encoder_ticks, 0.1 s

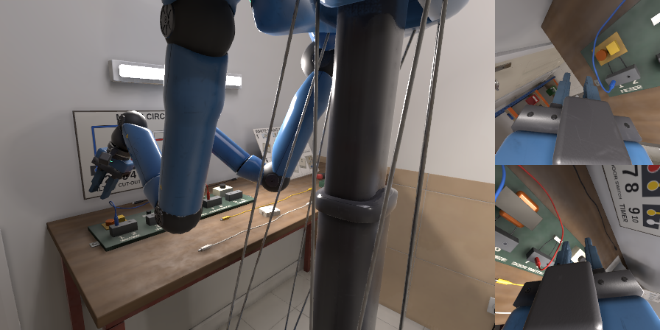R joints -26 14 114 -28 -109 -46, 531 -108 133, 42 -30 -86, 73 -45 51, 28. L joints -9 11 118 -25 -109 -60, 531 236 133, 35 35 -87, -74 -47 -48, 28. Torso joints 702. Base. Camera -286 515 384, 64 -73 -22, -75 -66 1
1756,2203,3340,1728,811,1530,28,1946,2176,3387,1766,812,1371,28,702,0,0,2048

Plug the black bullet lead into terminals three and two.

1768,2197,3349,1737,814,1524,28,1932,2178,3387,1756,806,1377,28,702,-1,-21,2038
